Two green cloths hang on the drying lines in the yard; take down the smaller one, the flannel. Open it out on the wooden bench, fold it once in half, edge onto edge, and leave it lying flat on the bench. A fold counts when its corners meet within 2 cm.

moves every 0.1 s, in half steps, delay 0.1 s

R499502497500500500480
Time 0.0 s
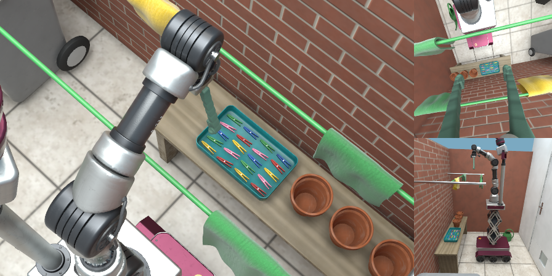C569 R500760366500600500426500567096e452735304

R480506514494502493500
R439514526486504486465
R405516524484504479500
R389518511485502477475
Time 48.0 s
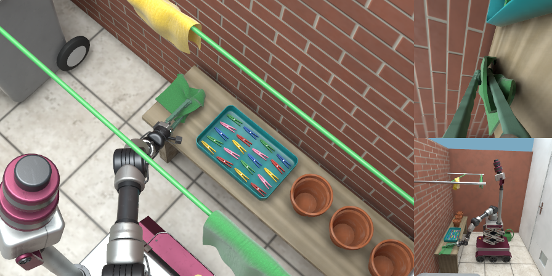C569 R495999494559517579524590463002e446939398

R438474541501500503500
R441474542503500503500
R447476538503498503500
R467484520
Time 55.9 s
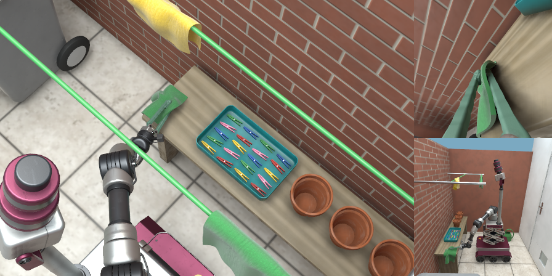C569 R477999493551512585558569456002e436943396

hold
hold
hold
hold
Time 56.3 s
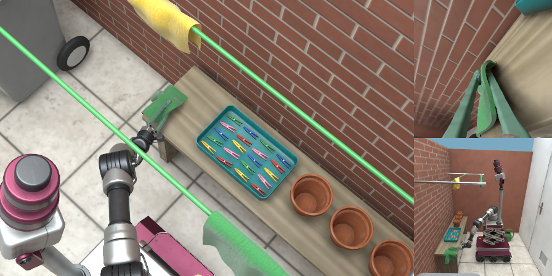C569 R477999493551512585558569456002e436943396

hold
hold
hold
hold
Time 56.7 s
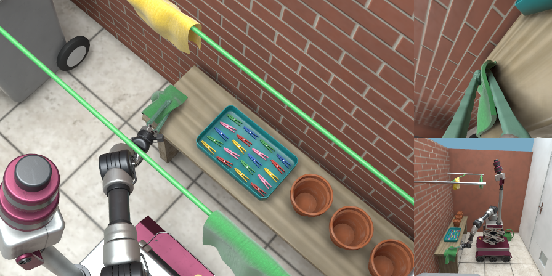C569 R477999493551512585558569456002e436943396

hold
hold
hold
hold
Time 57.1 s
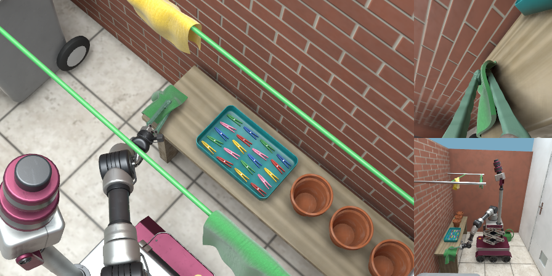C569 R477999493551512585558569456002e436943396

hold
hold
hold
hold
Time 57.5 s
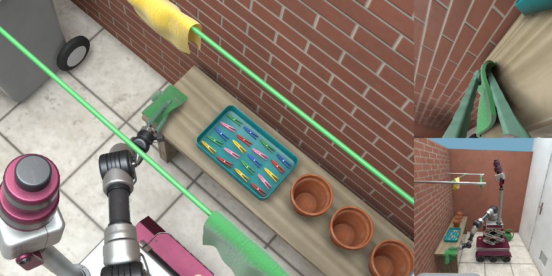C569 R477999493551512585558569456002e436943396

hold
hold
hold
hold
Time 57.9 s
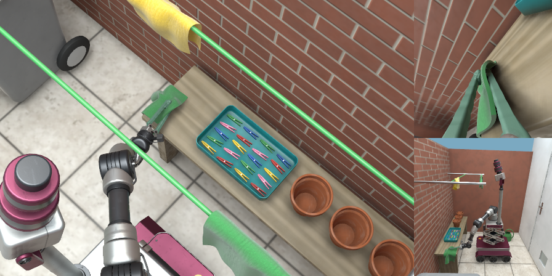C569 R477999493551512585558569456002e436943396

hold
hold
hold
hold
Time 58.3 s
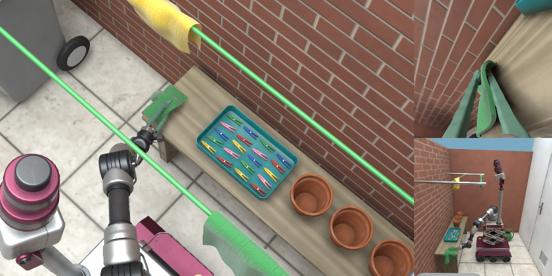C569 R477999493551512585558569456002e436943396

hold
R503498499501502503500
R515502510502504507500
R528508521502504511500
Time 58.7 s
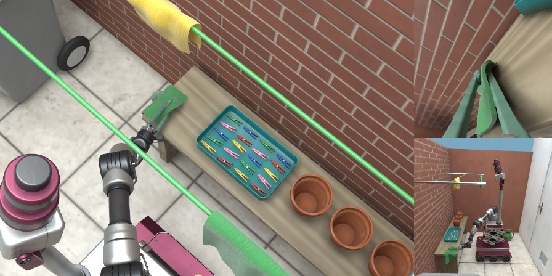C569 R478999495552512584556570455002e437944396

R532508527501504509500
R534500528500502506500
R532496527500502504500
R531496525
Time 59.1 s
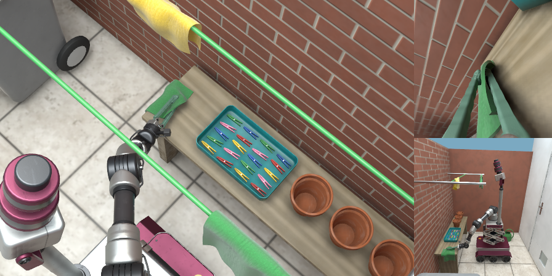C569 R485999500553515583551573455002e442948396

R518496513499502502500
hold
hold
hold
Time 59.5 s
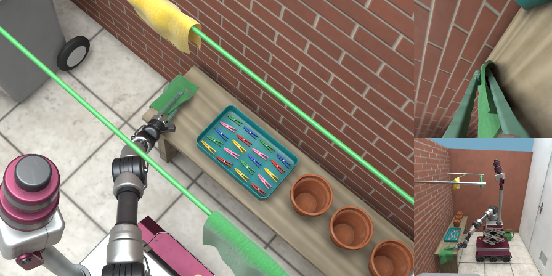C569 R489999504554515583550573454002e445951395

hold
hold
hold
hold
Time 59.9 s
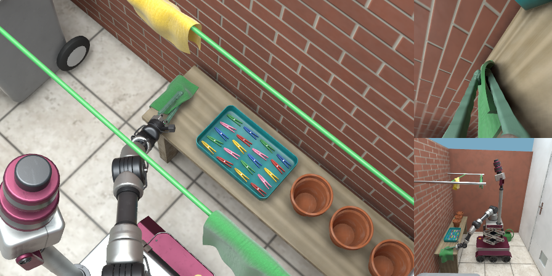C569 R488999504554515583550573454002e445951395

hold
hold
hold
hold
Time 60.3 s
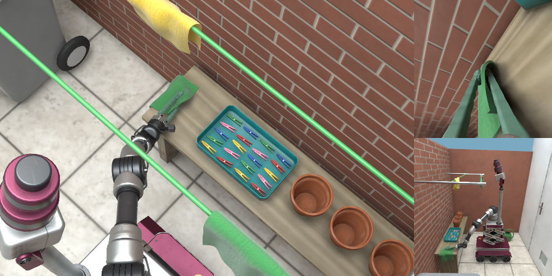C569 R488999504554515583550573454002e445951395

hold
hold
hold
hold
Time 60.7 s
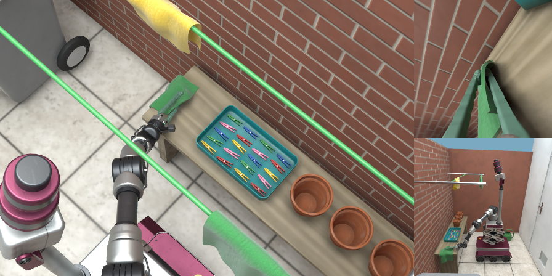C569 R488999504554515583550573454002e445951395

hold
hold
hold
hold
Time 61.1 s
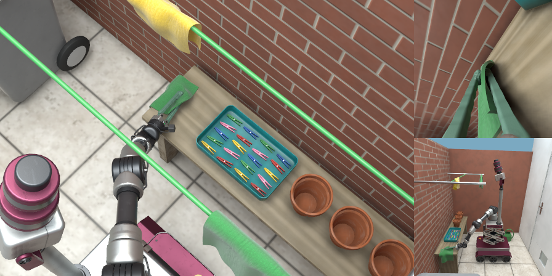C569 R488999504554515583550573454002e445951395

hold
hold
hold
hold
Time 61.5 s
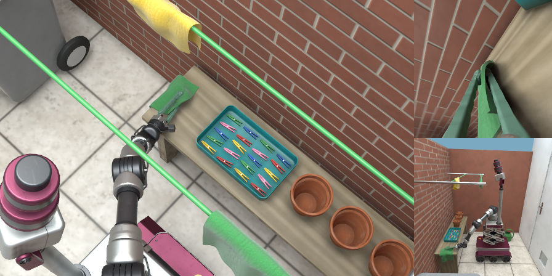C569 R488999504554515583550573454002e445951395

hold
hold
hold
hold
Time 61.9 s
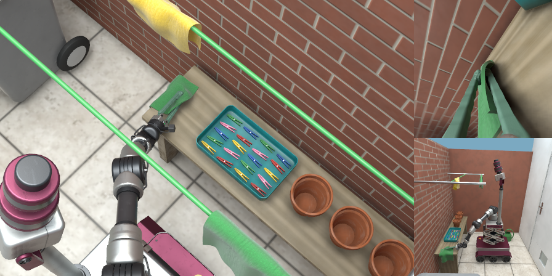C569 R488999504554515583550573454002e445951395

hold
hold
hold
hold
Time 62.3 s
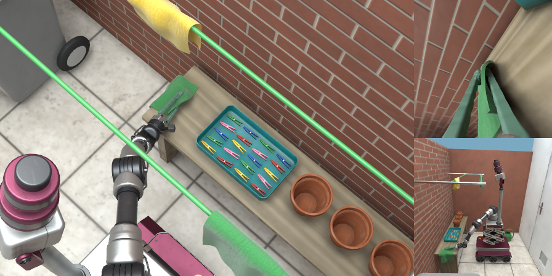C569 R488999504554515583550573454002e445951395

hold
hold
hold
hold
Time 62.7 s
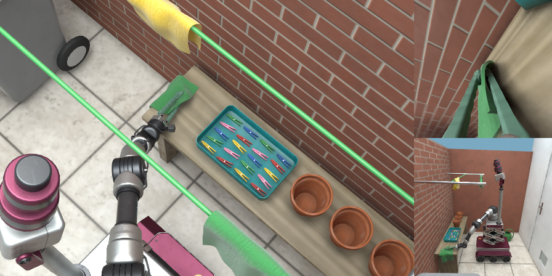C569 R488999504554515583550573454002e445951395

hold
hold
hold
hold
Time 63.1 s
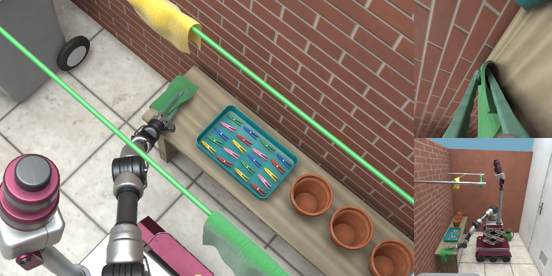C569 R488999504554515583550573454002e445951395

hold
hold
hold
hold
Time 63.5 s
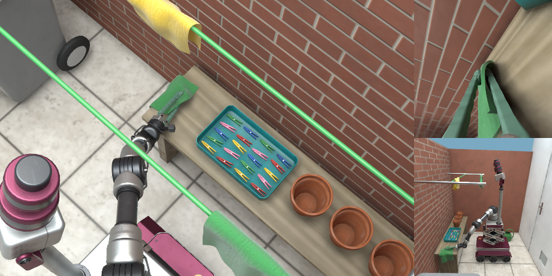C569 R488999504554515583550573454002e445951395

R488498481
R478498462503500499500e499498497
R477496453
R485496454504500500500
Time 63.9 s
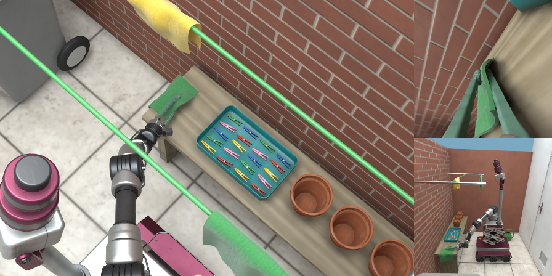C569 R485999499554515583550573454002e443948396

R502498456504500500500
R517498461504502500500
R515496478
R505496491
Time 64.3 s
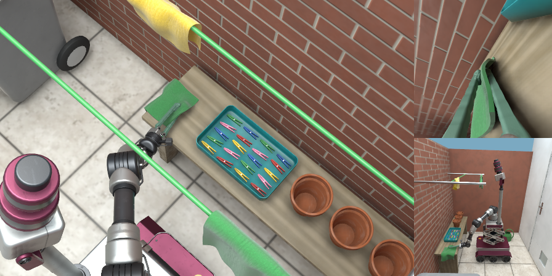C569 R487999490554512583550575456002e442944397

R501498496
hold
R499498497502500501500
R499496497
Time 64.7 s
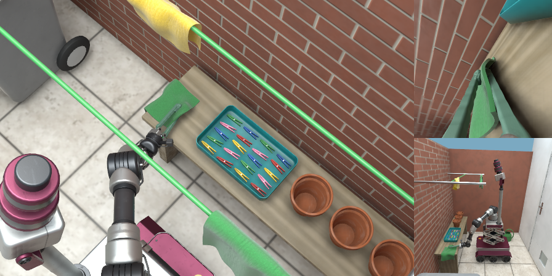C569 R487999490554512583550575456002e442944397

hold
hold
hold
hold
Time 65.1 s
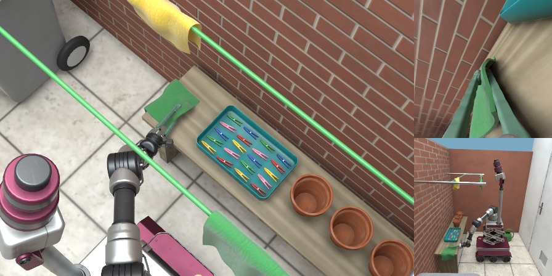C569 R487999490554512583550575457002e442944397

hold
hold
hold
hold
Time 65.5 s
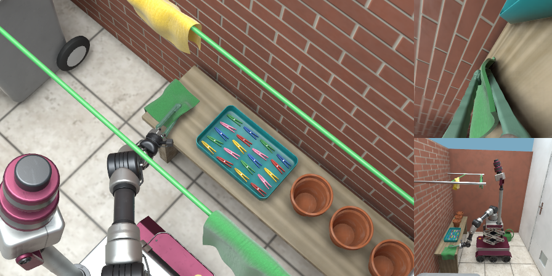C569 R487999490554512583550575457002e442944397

hold
hold
hold
hold
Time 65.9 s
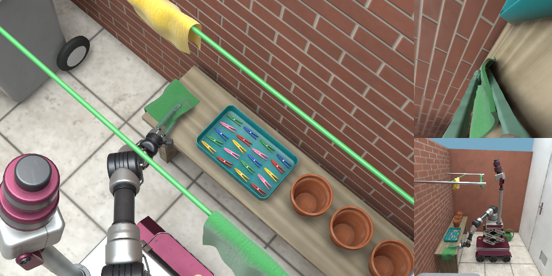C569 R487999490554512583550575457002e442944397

hold
hold
hold
hold
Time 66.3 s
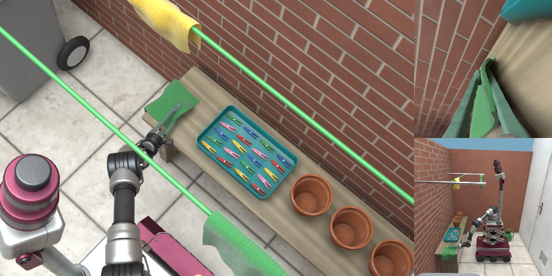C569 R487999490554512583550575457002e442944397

hold
hold
hold
hold
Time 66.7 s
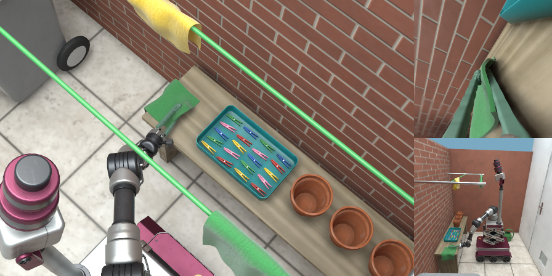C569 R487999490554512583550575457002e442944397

R518498487
R535498475501502503500
R541496471503502503500
R539496470503504503500
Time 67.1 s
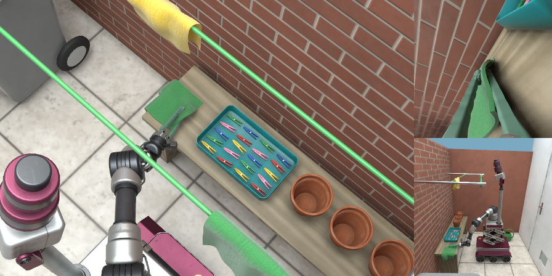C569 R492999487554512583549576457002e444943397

R541496471
R541496471501504503500
R541498471503504503500
R538498474503504503500
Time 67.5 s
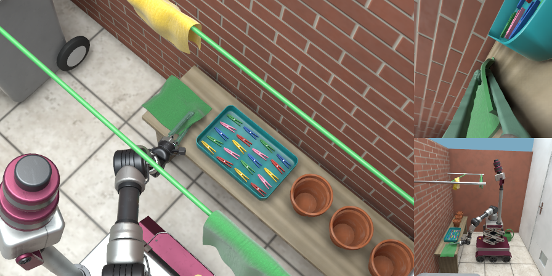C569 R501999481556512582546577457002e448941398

R522498482
hold
hold
hold
hold
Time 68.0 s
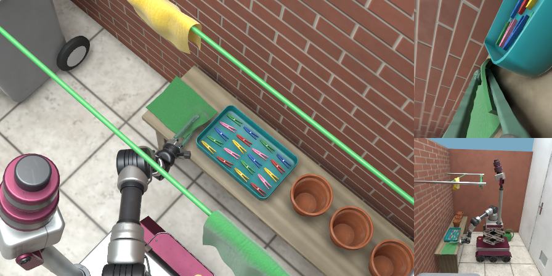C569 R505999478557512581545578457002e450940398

R501476496493498491500
R502454494484496479500
R505446493481496476500
R508454490482498474500e500472504
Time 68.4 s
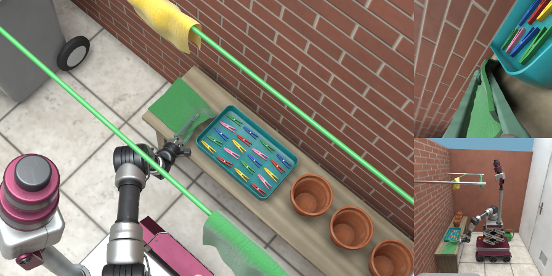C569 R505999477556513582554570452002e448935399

R516462487481498471500e501484503
R517468483481496471500
R509476488481496471500
R502482494481498471500
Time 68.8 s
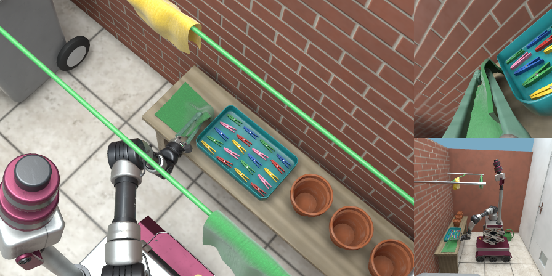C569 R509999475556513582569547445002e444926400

R491490507483498472500
R479496516483498472500
R474502518481500471500
R477502517482500474500
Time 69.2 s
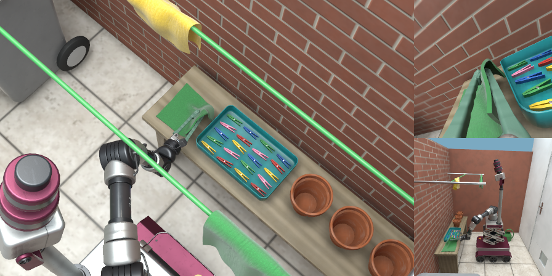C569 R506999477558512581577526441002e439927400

R485500511487498482500
hold
hold
hold
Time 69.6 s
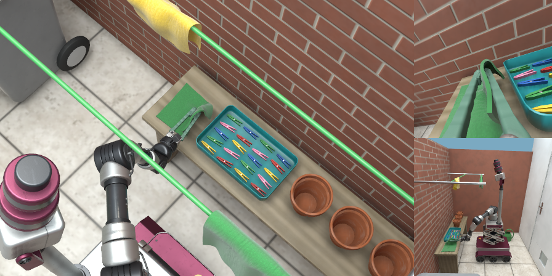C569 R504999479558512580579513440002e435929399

hold
hold
hold
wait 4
R507498520486492497500
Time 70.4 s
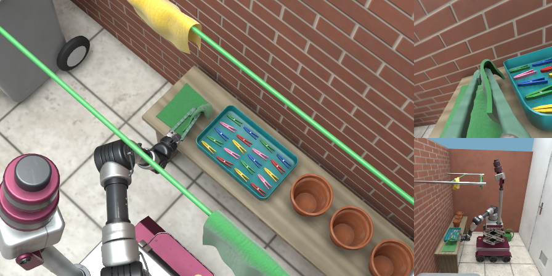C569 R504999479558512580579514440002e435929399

R516500542474486496500
R510506553470484495500
R494514551472484494500
R478516547479488492500
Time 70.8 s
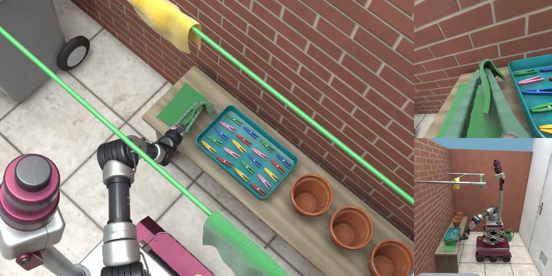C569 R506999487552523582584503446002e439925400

R469520542486492492500
R466522528495496492500
R465520514500500489500
R463518507504502484500
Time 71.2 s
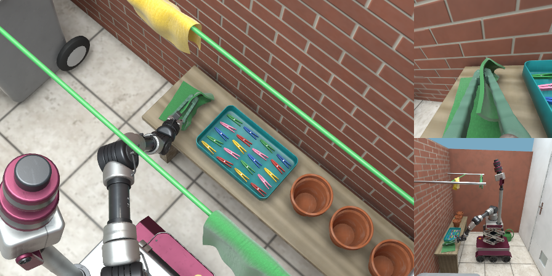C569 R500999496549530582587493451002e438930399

R463516501504504482500
R465512495504504478500
R467508490500506472500
R472506489497506469500
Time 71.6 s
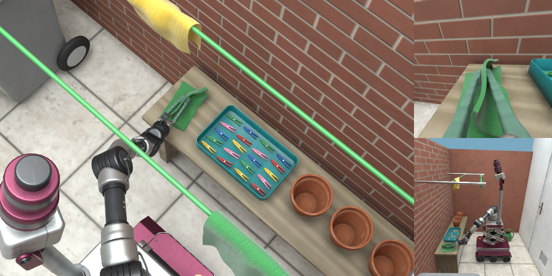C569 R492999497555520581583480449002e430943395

R476506491490504469500
R482504496483504470500
R487500500479504471500
R489500500475504471500
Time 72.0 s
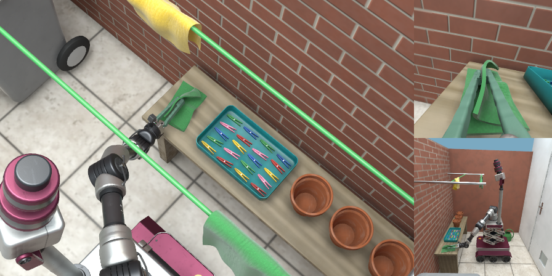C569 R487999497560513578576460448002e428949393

R491498501475502471500
R491498501476502472500
R494500500476502474500
R497498497485502484500
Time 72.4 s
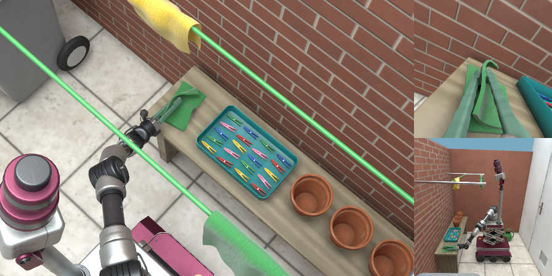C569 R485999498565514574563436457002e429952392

hold
hold
R500496496
hold
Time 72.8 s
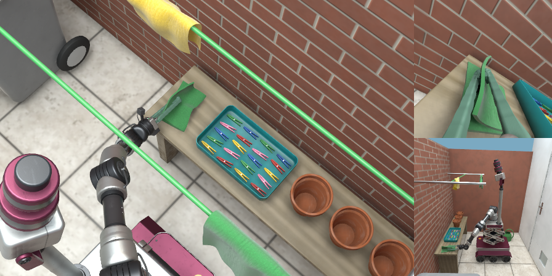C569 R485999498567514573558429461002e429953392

hold
hold
hold
hold
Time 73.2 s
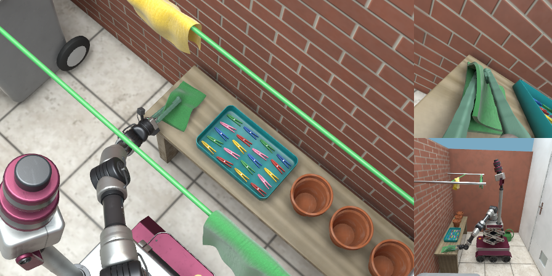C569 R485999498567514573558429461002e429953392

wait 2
R500494496501500498514
R498492495
R498492495500500500500
R496492499
R488494504497498497500
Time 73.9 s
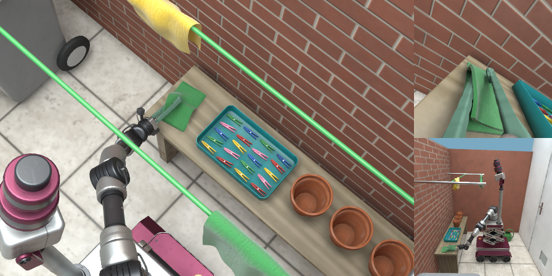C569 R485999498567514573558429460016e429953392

R478494507496498494500
R473492509496498494500
R472492511495498496500
R466490511501498509500
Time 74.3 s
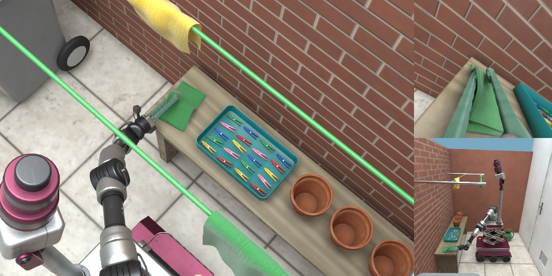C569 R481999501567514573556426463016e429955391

R460484509507500520510
R460474504513500528500
R465468497516502532522
R468456488518504532500
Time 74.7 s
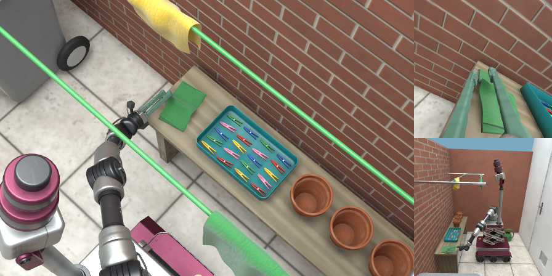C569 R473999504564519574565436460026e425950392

R469450475517506534529
R468442456514506531500e469408510
R461438438510508530537
R457436426508508529500
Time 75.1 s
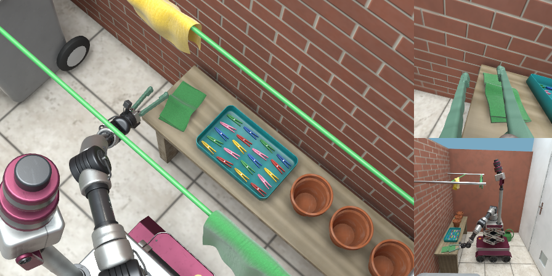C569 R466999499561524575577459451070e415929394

R459442427508508524500
R475464452503506514500
R492486482
hold
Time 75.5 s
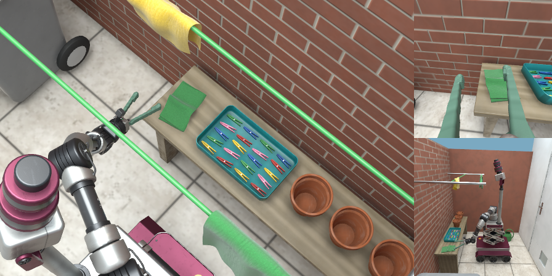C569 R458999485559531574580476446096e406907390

hold
R537522514503500510482
R577544529506500519464
R594554533506498524500
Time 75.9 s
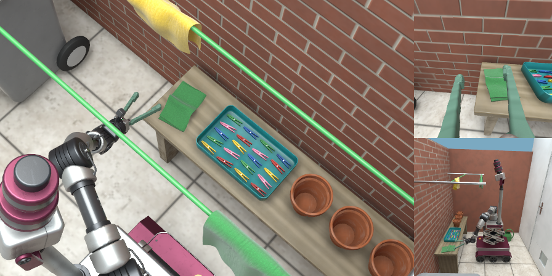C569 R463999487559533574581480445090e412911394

R591550532506496524466
R585550530504498523500
R575550528504498519500
R548548525502498511500
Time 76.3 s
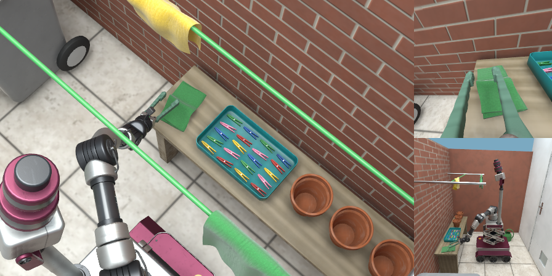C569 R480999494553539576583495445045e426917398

R525544518
R507524509
R502508501
hold
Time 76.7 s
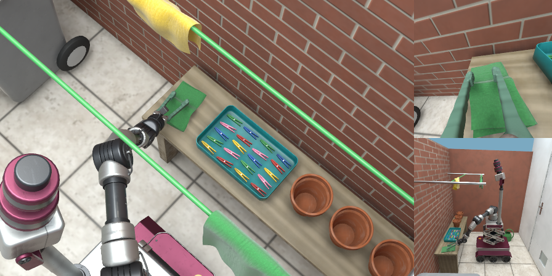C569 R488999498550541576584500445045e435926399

hold
R499500497
R499504497
R499508497
R500508496
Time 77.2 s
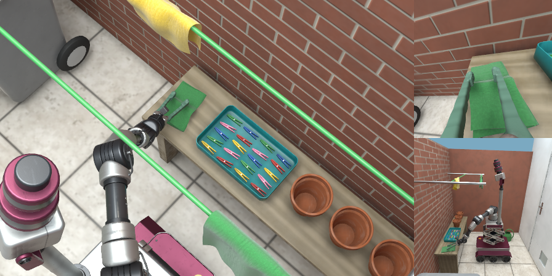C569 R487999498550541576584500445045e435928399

R501508496
R501508498
R499508497
R500508496
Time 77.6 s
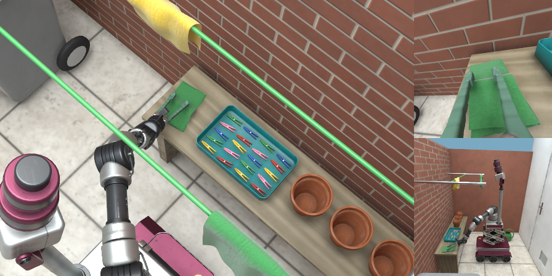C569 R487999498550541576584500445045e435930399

R500510496
R500510496
R499508497
R501506498
